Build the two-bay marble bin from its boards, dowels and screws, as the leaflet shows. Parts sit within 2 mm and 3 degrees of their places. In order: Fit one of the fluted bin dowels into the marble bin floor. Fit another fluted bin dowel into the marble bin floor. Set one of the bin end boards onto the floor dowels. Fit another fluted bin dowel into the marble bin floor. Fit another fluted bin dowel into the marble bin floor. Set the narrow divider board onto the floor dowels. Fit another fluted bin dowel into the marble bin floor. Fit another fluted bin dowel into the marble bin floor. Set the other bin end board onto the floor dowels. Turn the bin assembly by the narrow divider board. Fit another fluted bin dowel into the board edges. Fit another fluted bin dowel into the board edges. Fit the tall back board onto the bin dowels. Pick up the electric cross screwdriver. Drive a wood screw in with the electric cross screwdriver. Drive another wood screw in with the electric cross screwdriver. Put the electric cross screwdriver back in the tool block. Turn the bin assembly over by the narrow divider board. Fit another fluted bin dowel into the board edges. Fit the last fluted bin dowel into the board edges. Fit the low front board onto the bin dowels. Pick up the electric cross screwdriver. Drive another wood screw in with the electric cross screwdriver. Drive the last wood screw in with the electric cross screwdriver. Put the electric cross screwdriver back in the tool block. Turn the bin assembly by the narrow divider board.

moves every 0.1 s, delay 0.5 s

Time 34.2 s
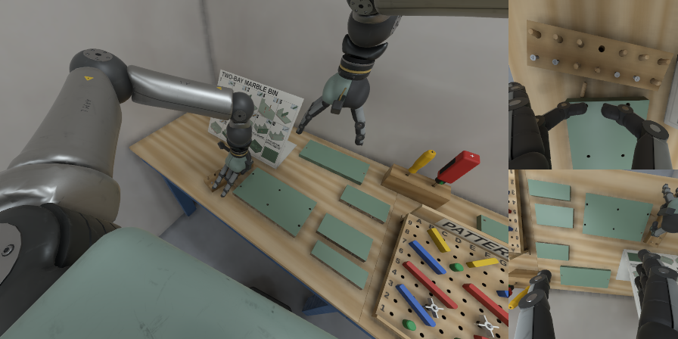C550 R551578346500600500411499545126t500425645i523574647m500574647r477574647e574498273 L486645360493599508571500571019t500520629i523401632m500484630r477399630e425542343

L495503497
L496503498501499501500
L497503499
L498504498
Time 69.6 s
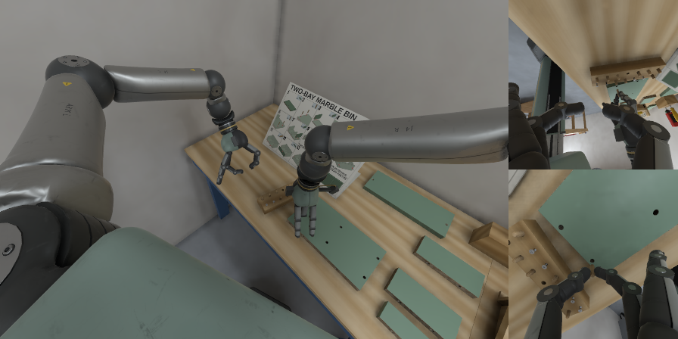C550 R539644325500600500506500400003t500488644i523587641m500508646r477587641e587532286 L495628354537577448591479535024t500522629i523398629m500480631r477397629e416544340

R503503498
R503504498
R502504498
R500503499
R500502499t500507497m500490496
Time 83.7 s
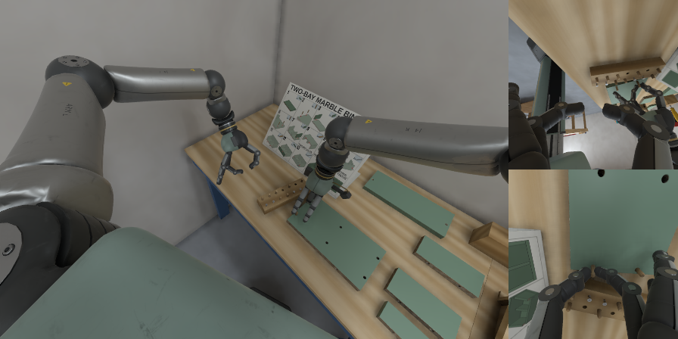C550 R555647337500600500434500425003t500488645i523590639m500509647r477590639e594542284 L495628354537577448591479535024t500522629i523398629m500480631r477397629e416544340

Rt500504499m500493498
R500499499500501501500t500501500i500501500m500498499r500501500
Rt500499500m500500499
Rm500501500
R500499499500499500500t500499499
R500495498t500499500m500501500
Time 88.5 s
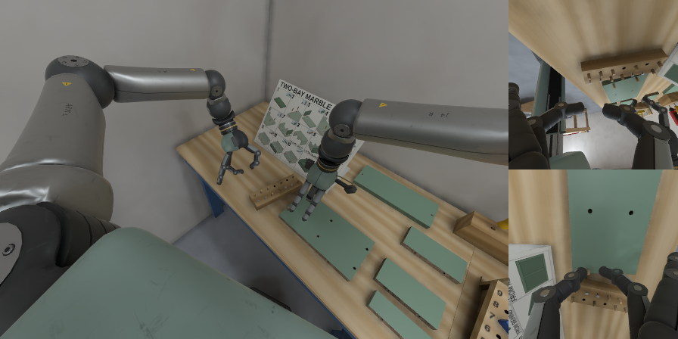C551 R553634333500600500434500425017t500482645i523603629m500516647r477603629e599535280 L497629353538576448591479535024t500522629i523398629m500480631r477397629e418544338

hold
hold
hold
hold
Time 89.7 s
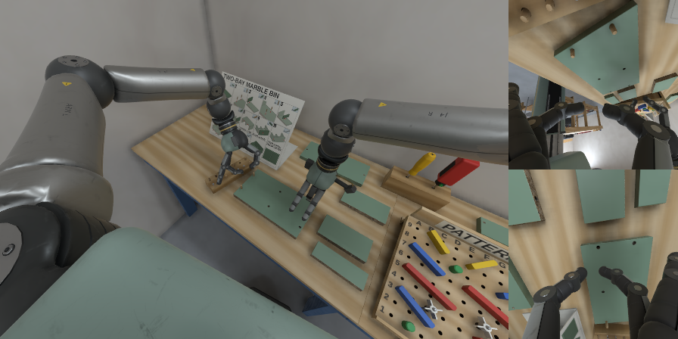C550 R552634334499600500434500425017t500482645i523603629m500516647r477603629e596535282 L495628354537577448592479534024t500522629i523398629m500480631r477397629e416544340

Lt500532518i500519513m500465517r500519513
Lt500545514i500525515m500455513r500525515
Lt500539506i500521512m500460505r500521512
hold
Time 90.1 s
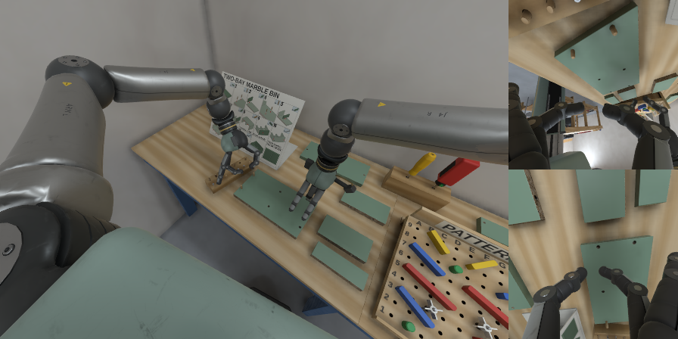C550 R552634334500600500434500425017t500482645i523603629m500516647r477603629e596535282 L495628354537577448591479535024t500522629i523398629m500480631r477397629e416544340

Lt500515497i500506503m500489498
hold
Lr500501500
Rm500501500
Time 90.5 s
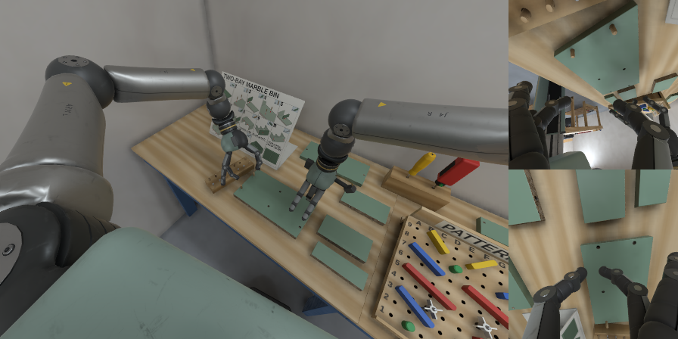C550 R552634334499600500434500425017t500482645i523603629m500516647r477603629e596535282 L495628354537577448591479535094t500554647i523417642m500443648r477417642e416544340

Rt500489503i500495504m500511503r500495504
Rt500469506i500485511m500531505r500485511
Rt500452502i500476515m500544502r500476515
Rt500452498i500476514m500544498r500476514
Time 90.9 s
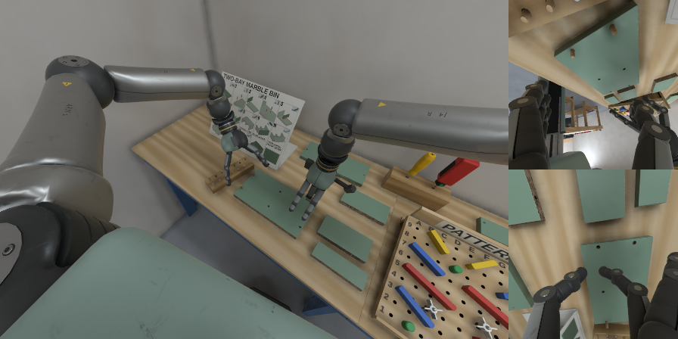C550 R552634334499600500434500425017t500482645i523603629m500516647r477603629e596535282 L495628354537577448591479535126t500574645i523426647m500426646r477425647e416544340

Rt500467495m500532495
Rt500480495m500519496
Rt500490496
hold
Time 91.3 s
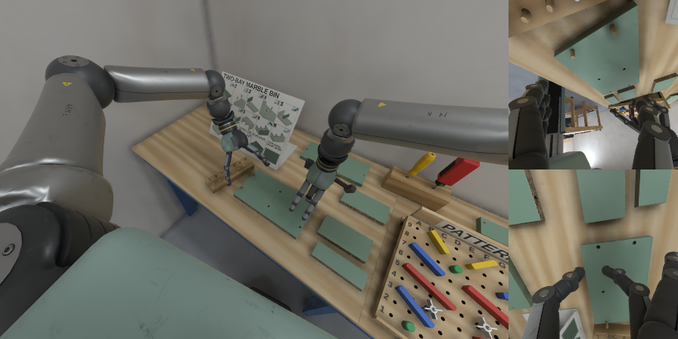C550 R552634334499600500434500425048t500467650i523595635m500533651r477595635e596535282 L495628354537577448591479535126t500576645i523426647m500426646r477426647e416544340

R503499495t500500498i500497500m500498499r500497500 Lt500497500i500503500m500503500r500503500
R511501484500499500500t500504499i500493500m500494500r500493500 Lt500493500i500506500m500507500r500506500
R521503472t500508500i500491500m500491500r500491500 Lt500490500i500509500m500510500r500509500
R531504460500498500500t500510500i500490500m500490500r500490500 Lt500489500i500510500m500511500r500510500
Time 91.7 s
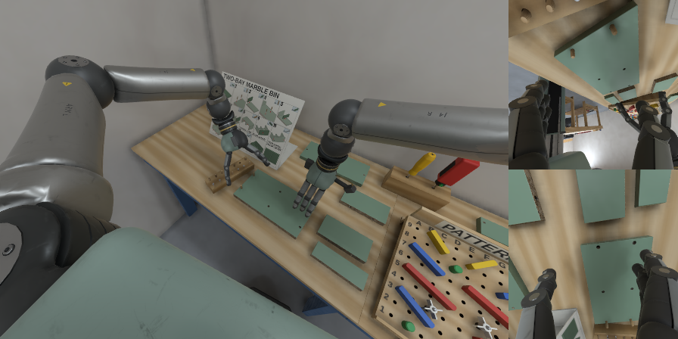C550 R552634334499600500434500425126t500428647i523575646m500572647r477575646e596535282 L495628354537577448591479535126t500576645i523426647m500426646r477426647e416544340

R535506454500497500500t500510500i500490500m500489500r500490500 Lt500490500i500511500m500511500r500511500
R531511458500497500500t500508500i500491500m500491500r500491500 Lt500492500i500511500m500511500r500511500
R524516467500498500500t500506500i500496500m500497500r500496500e523506479 Lt500494500i500511500m500511500r500511500
R513517482t500503500i500501500m500501500r500501500 Lt500494500i500511500m500511500r500511500
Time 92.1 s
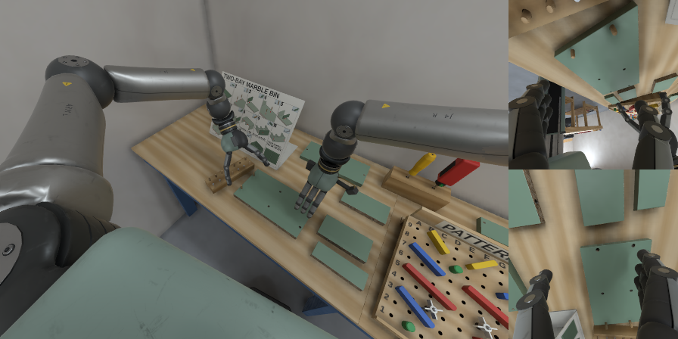C551 R554635331500600500434500425126t500428645i523571647m500571647r477571647e599535280 L495628354537577448591479535126t500573645i523429647m500429647r477429647e416544340

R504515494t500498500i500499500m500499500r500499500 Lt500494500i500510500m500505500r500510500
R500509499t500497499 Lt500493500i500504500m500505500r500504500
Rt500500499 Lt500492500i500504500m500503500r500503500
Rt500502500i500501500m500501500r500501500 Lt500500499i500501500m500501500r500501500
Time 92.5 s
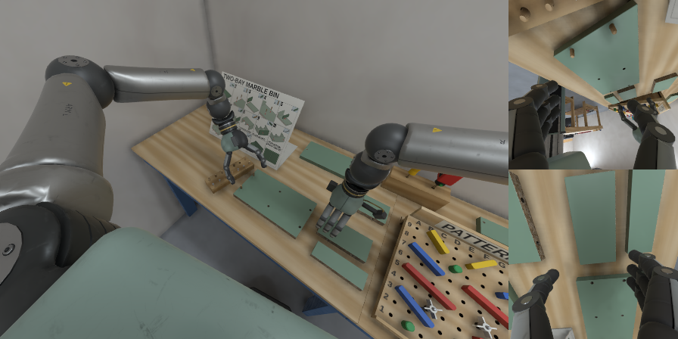C550 R566638314500600501437500423103t500438645i523559647m500558647r477559647e614536268 L495628354537577448591479534101t500561645i523442647m500443647r477442647e416544340

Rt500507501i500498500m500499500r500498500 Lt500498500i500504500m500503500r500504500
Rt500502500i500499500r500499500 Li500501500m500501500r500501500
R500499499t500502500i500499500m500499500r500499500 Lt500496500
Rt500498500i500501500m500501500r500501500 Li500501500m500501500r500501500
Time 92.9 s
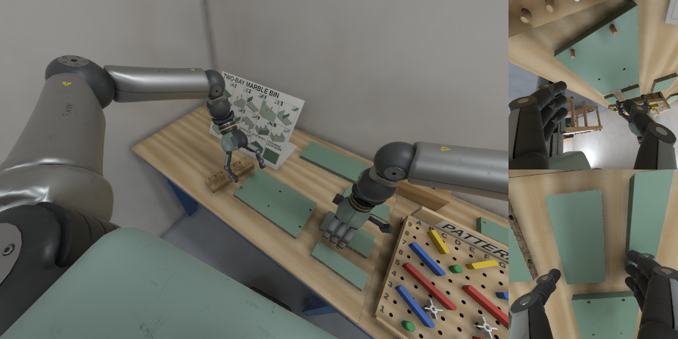C550 R570644310500600500437500422101t500439645i523557647m500557647r477557647e618539265 L495628354537577448591479535085t500554645i523453647m500452647r477453647e416544340

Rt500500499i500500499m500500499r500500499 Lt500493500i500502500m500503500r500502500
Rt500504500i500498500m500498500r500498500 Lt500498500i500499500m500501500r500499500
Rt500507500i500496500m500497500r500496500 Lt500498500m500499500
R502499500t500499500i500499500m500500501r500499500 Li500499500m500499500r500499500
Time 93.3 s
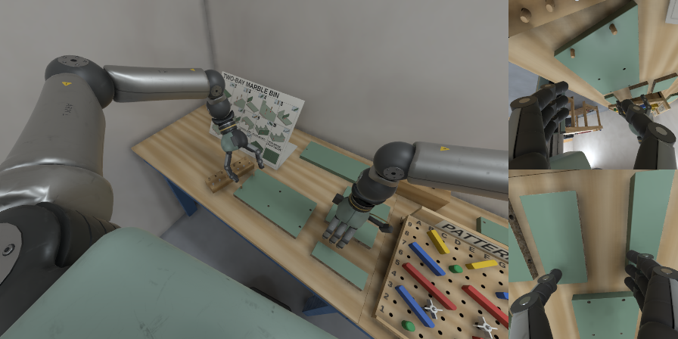C550 R570644310500600500437500422096t500442645i523556647m500556647r477556647e617539266 L495628354537577448591479535080t500551645i523455647m500454647r477455647e416544340

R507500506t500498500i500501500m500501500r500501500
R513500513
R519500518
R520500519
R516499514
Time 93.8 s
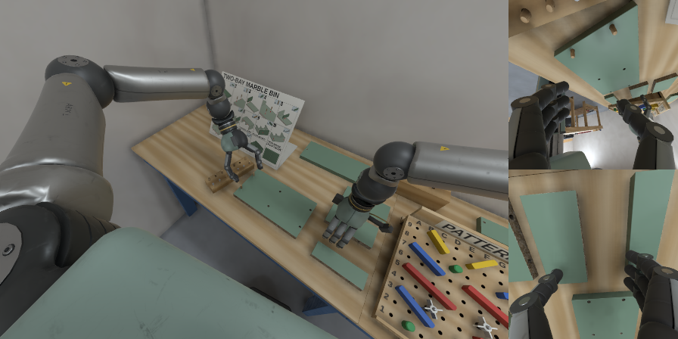C550 R570644310500600500437500422092t500446645i523555647m500555647r477555647e618539266 L495628354537577448591479535075t500548645i523455647m500455647r477455647e416544340

R509499507
R504499502
hold
hold
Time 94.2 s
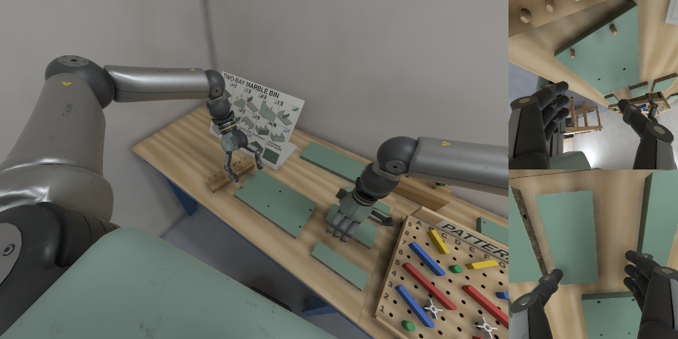C550 R575644315500600500437500422095t500443645i523556647m500556647r477556647e618539266 L495628354537577448591479535075t500548645i523455647m500455647r477455647e416544340

R501506499500500499500
R501512500
R501515500
R501514500
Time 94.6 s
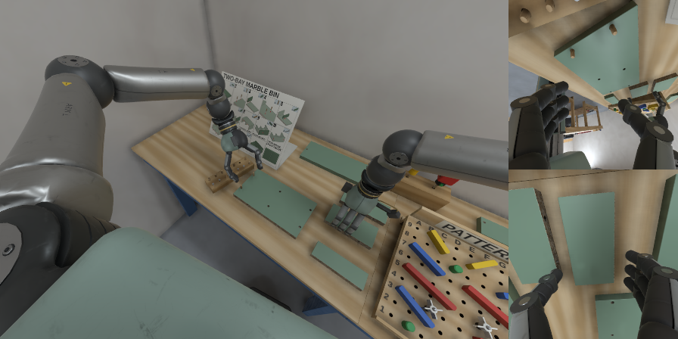C550 R579644319500600500437500422096t500443645i523556647m500556647r477556647e617539266 L495628354537577448591479535075t500548645i523455647m500455647r477455647e416544340

R500513499
R500510499
R501507499
R501504498
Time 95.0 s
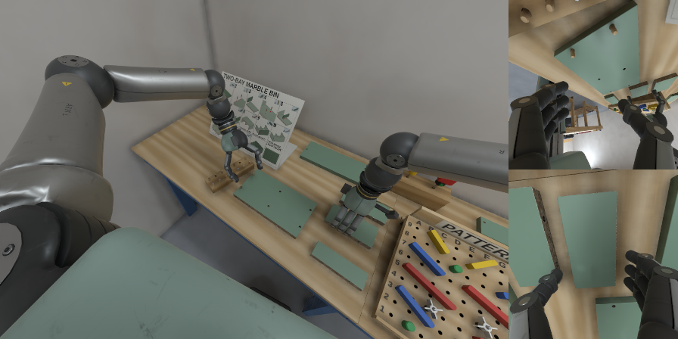C550 R580648320501600500437500422096t500443645i523556647m500556647r477556647e617542267 L495628354537577448591479535075t500548645i523455647m500455647r477455647e416544340

R500502498
hold
hold
hold
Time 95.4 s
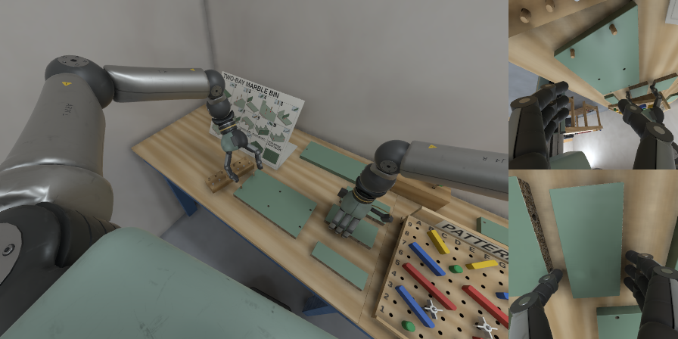C550 R580653320501600500437500422096t500443645i523556647m500556647r477556647e616545268 L495628354537577448591479535075t500548645i523455647m500455647r477455647e416544340

Rt500504500i500497500m500497500r500497500 L499486506502503498500t500497500i500503500m500504500r500503500
R500500499500501500500t500505500i500495500m500496500r500495500 L499472513505507496500t500493500i500507500m500507500r500507500
Rm500496500 L508460516509512493500t500490500i500510500m500510500r500510500
R501499498500499500500i500495500m500495500r500495500 L520454516512517491500t500489500i500511500m500511500r500512500
Ri500495500m500495500r500495500 L531453514514521489500t500489500i500511500m500511500r500511500
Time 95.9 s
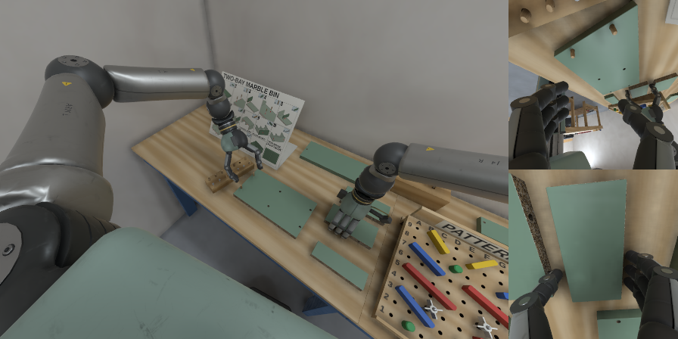C550 R580654320501600500437500422096t500443645i523556647m500556647r477556647e616545268 L495628354537577448591479535075t500548645i523455647m500455647r477455647e416544340

Ri500495500m500495500r500495500 L538456510515522488500t500496500i500503500m500502500r500502500
R500500499t500502500i500495500m500495500r500495500 L543461506514522489500t500482496i500509498m500509498r500509498
Rt500503500i500495500m500495500r500495500 L545469503513521490500t500498500i500502500m500502500r500503500
Rt500504500i500495500m500495500r500495500 L543488495511517492500t500499500i500501500m500501500r500501500
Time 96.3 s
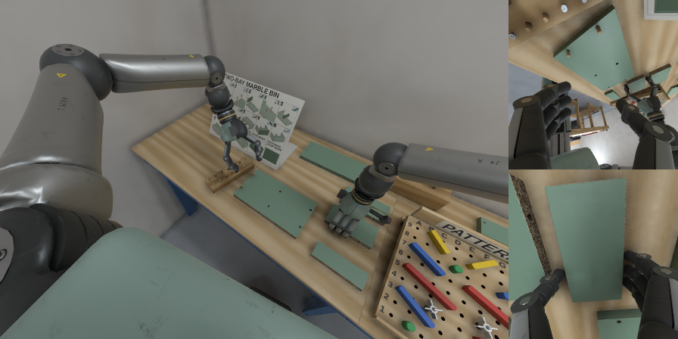C550 R580654320501600500437500423088t500447645i523552647m500553647r477552647e616545268 L497615360537579450593469520062t500541645i523462647m500462647r477462647e421535340

Rt500499500i500499500m500495500r500495500 L536507489508512494500t500503501i500500501m500499501r500499501
Rt500501500m500499500r500499500 L522516488504506497500
Rt500518499i500492500m500493500r500493500 L511514491502502499500
Rt500535495i500483499m500485499r500485499 L503508494
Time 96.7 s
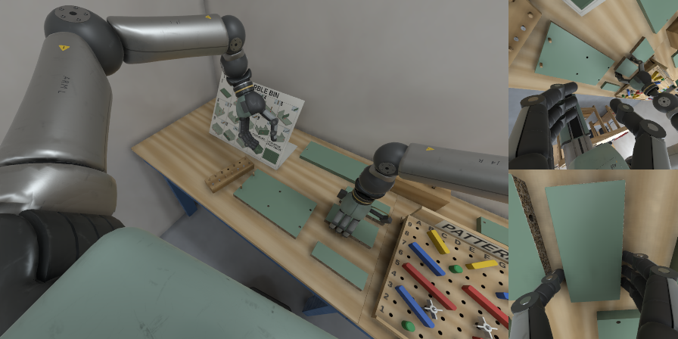C550 R580654320501600500437500422082t500448645i523547647m500547647r477547647e616545268 L514598364535582455587454481042t500530644i523470646m500470646r477470646e436523341

R500497499t500545489i500477497m500478497r500478497
R500484499501499501500t500543490i500477497m500477497r500477497e499489499
R499469499501497502500t500544489i500474496m500475496r500474496
R498455500504489506500
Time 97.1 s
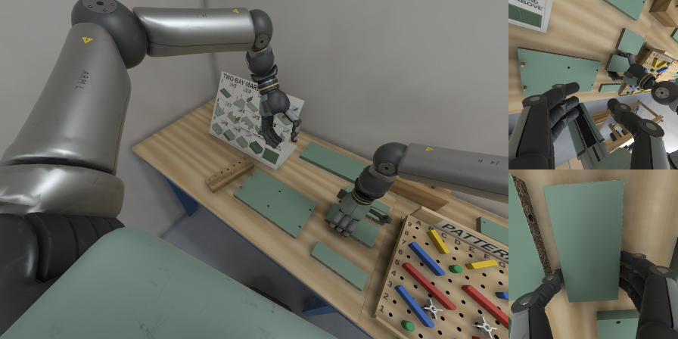C550 R580654320501600500437500422080t500447645i523545647m500545647r477545647e616545268 L527600361534584458579450463043t500531645i523471647m500470647r477470647e441525342

R494449501507480511500
R489451503509476514500
R484459504510475514500
R479468507512475513500
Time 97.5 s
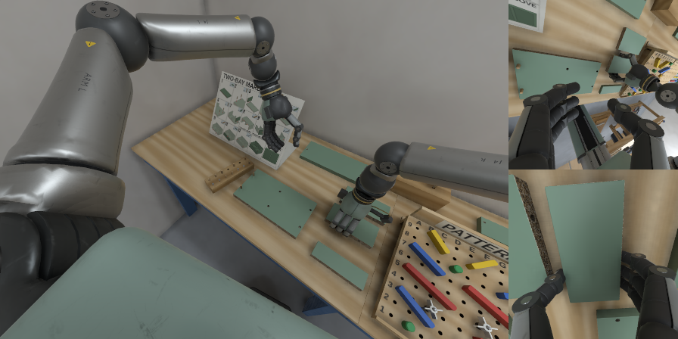C550 R580652320500600500438500422075t500452645i523545647m500545647r477545646e616543267 L527602360534584458579450463043t500531645i523471647m500471647r477470647e441526342

R474475509514475513500e509499486
R471481510516476513500
R469487510517477512500
R468493509519478511500
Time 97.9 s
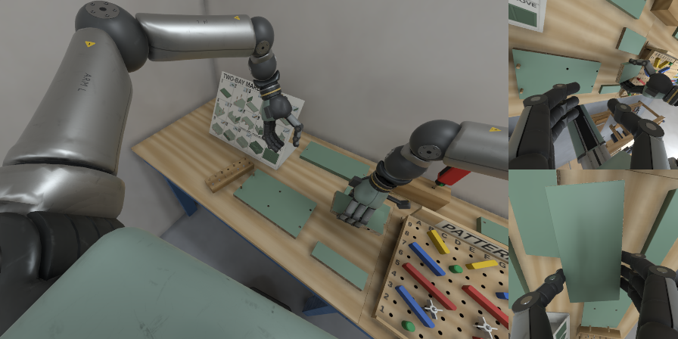C550 R576630321482598509464502407075t500452645i523545647m500544647r477544646e625533254 L527602360534584458579450463043t500531645i523471647m500471647r477470647e441526343

R467496510520478510500
R466498511522479510500
R465500512523480510500
R463500512524482509500e497522508
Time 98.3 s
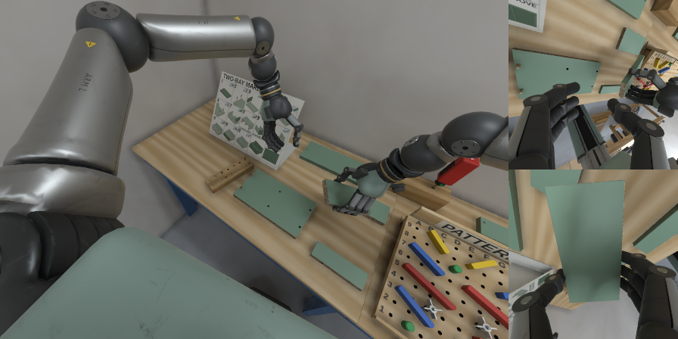C550 R564620326460589519498520402075t500452645i523545647m500544647r477544646e628534249 L527602360534584458579450463043t500531645i523471647m500471647r477470647e441526343

R460498513525483508500e495519512
R460493512523486507500
R463488512521488506500
R475484508515492504500
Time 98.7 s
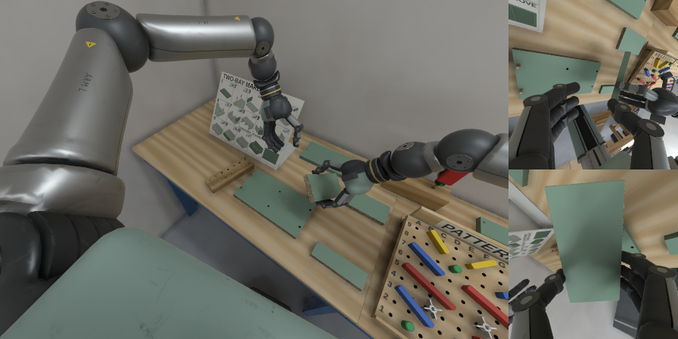C550 R549618331440575529523550417075t500452645i523545647m500544647r477544646e630543249 L527602360534584458579450463043t500531645i523471647m500471647r477470647e441526343

R488485503509496503500
R496489500
R499496498
R500499498501500500500
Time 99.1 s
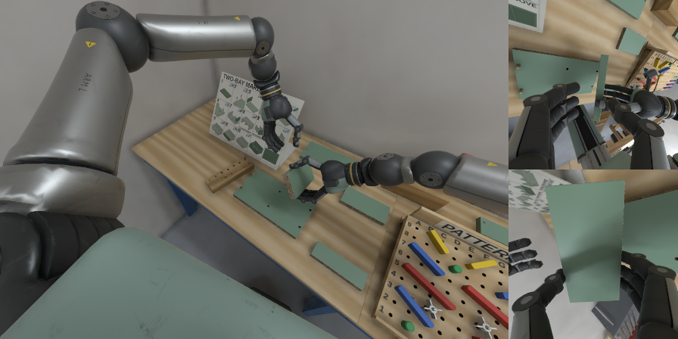C550 R533617338425557535533577446075t500452645i523545647m500544647r477544646e627550254 L527602360534584458579450463043t500531645i523471647m500471647r477470647e441526343

hold
hold
hold
hold
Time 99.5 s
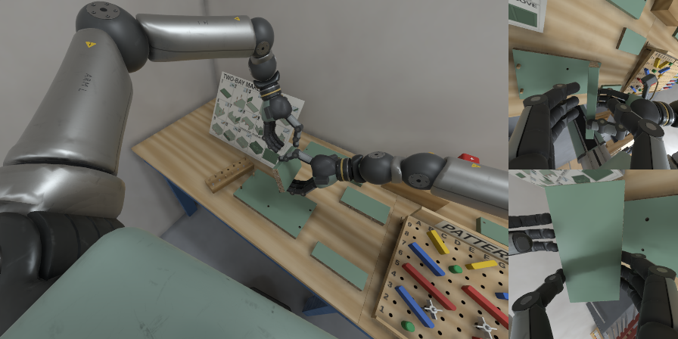C550 R528611340422550537534584458075t500452645i523545647m500544647r477544646e627551254 L527602360534584458579450463043t500531645i523471647m500471647r477470647e441526343

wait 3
L500505496t500497500i500504500m500504500r500504500
L501511493500500501500t500496500i500506500m500505500r500506500
L503513492t500496500m500505500
L505512492t500496500i500506500m500505500r500506500
L505511492t500496500i500506500m500505500r500506500
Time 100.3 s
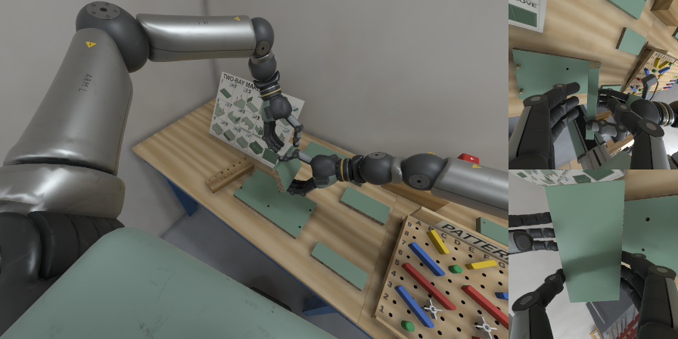C550 R528612340422550537534584458075t500452645i523545647m500544647r477544646e627551254 L527602360534584458579450463043t500531645i523471647m500471647r477470647e441526343

L503509494t500496500i500506500m500505500r500506500
L502506496t500496500i500506500m500505500r500506500
L501504496t500496500i500506500m500505500r500506500
L501502497t500496500i500506499m500505500r500506499
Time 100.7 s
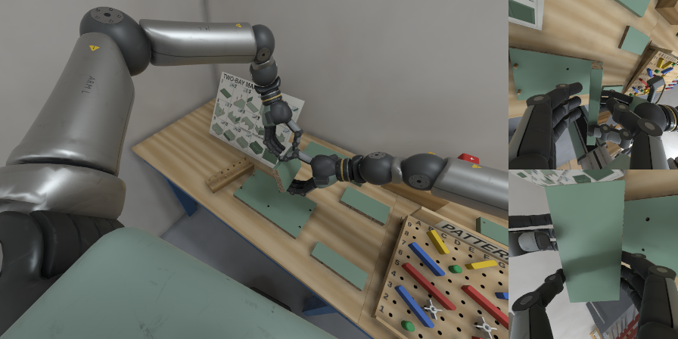C550 R528612340422550537534584458075t500452645i523545647m500544647r477544646e627551254 L528607358533585458579451464035t500528645i523476647m500475647r477476647e441529343

Lt500496501i500506500m500505500r500506500
Lt500496500i500506500m500505500r500506500
Lt500496500i500501500m500505500
Lt500501500i500500499m500505500r500500499
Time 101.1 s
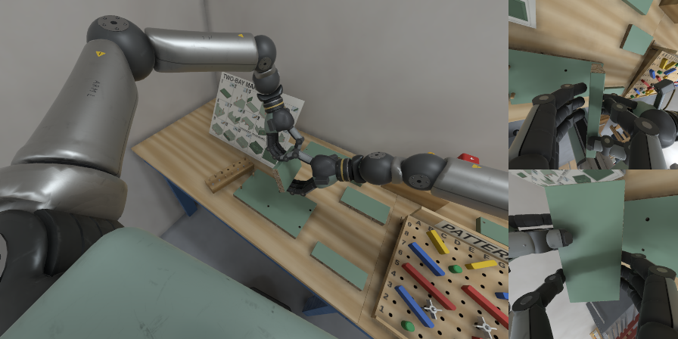C550 R528612340422550537534584458075t500452645i523545647m500544647r477544646e627551254 L530610356533585458579451464026t500524645i523483647m500481647r477482647e441531344

Li500499499m500505500
Lt500492497i500507498m500503498r500506498
Lt500476490i500514495m500510495r500514495
Lt500464480i500521491m500517491r500520491
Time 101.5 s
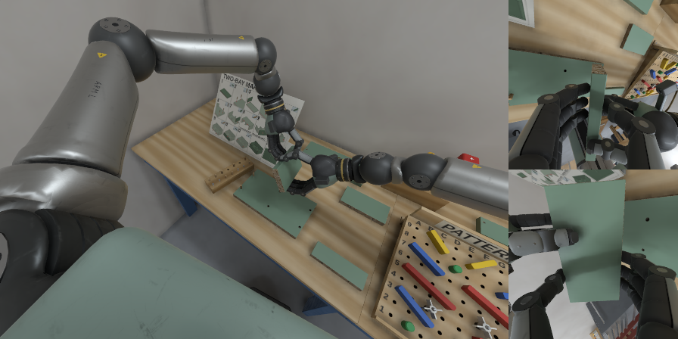C550 R528612339422550537534584458075t500452645i523545647m500544647r477544646e627551254 L530611356533585458579451464017t500521645i523488648m500486647r477487647e441531344

Lt500463477i500521490m500519491r500521490
Lt500464478r500521490
Li500522490
hold
Lr500522490
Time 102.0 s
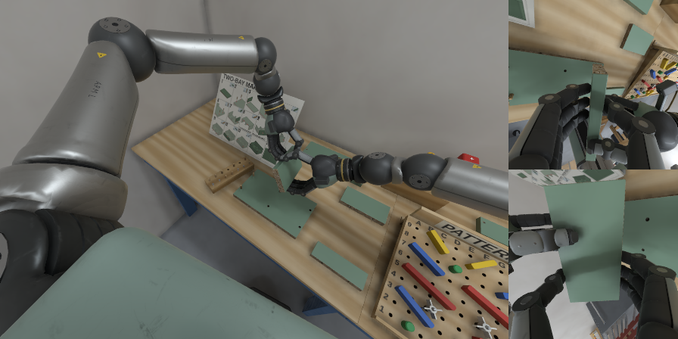C550 R528612340422550537534584458075t500452645i523545647m500544647r477544646e627551254 L530611356533585458579451464013t500519645i523489647m500489646r477489646e441531344

Rt500534494i500480498m500481498r500481498
R499499499499500500500t500512500i500493500m500493500r500493500
Rt500499500i500501500m500501500r500501500
hold
R501499499501500500500i500501500m500501500r500501500
R507495496t500499500i500501500
R515490492t500498500i500503500m500503500r500503500 L500499498500501499500
R522485489t500494500i500507500m500508500r500508500 L499499498500500499500
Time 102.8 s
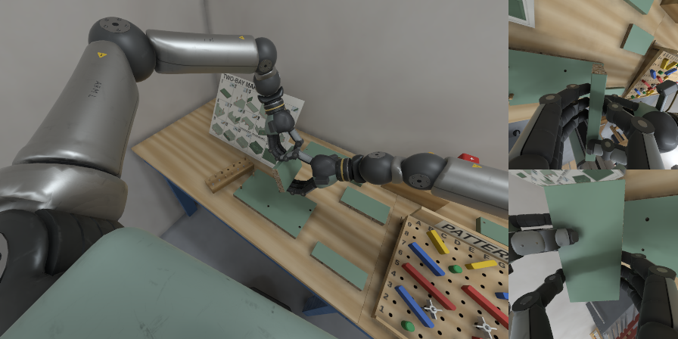C550 R527612340422550537534584458077t500451645i523545647m500545647r477545647e627551254 L530611356533585458579451463012t500518644i523489647m500489646r477489646e441531344

R525483487t500491500i500510500m500511500r500511500 L499499499500499500500
R520487490t500493500m500508500r500508500
R512491493t500496500 L498500500
R504496497t500499500 L489506504501500501500
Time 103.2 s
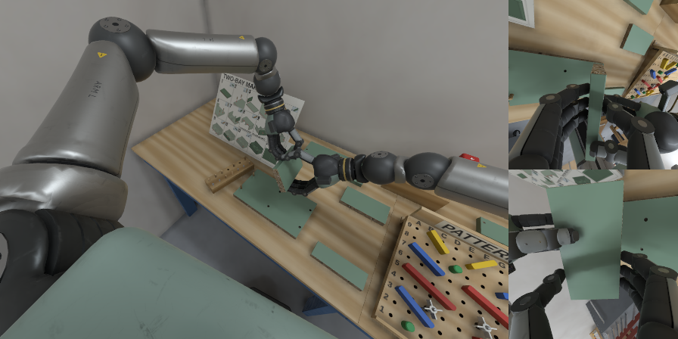C550 R531610338422550537534584458081t500449645i523547647m500547647r477547647e629550251 L530611355533585458579451463012t500518644i523489647m500489646r477489647e441531344

L478511508504501503500
L469513510511504507500
L465512509519507512500
R500499498 L466511507522509515500e502476493
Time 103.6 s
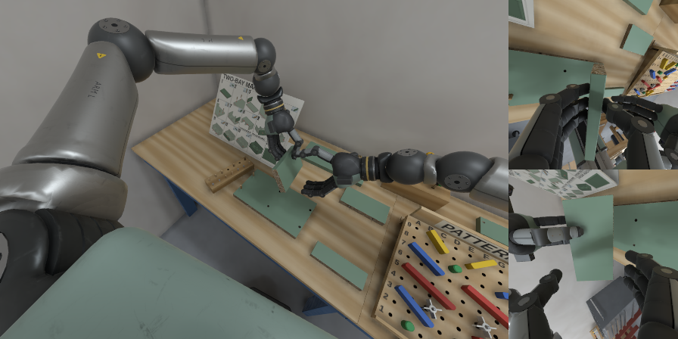C550 R539604334422550537534584458097t500442645i523556647m500556647r477556647e633547244 L530611356533585459579451464012t500518644i523489647m500489646r477489647e440531344

L468510506522509516500t500466480i500523489r500523489e509478494
L471514506520508516500
L475518505517507514500
L484519503510504509500
